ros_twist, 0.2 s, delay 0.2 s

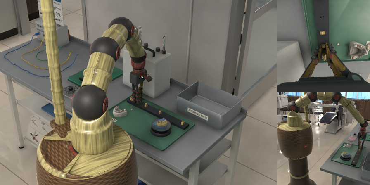R 530 542 43, 0 0 -100, -94 -35 0, 17. Base. Camera -417 -1182 1355, 41 74 -54, 88 -48 0

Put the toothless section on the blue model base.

twist: {linear: {x: 0.000, y: -0.004, z: 0.057}, angular: {x: 0.00, y: 0.00, z: 0.00}}
gripper: {position: 0.011}
cmd_vel: {linear: {x: 0.000, y: 0.000}, angular: {z: 0.00}}
